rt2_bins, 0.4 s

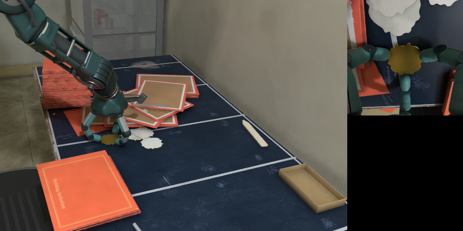R 294 67 403, 1 0 -100, -67 -75 -1, 52, tips 0 -36 141, 29 17 138, -29 17 138. Camera -8 -776 972, 45 75 -48, 87 -49 6

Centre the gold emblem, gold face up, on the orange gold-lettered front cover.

0 128 128 145 128 128 128 191 128 129 128 128 128 128 128 128 128
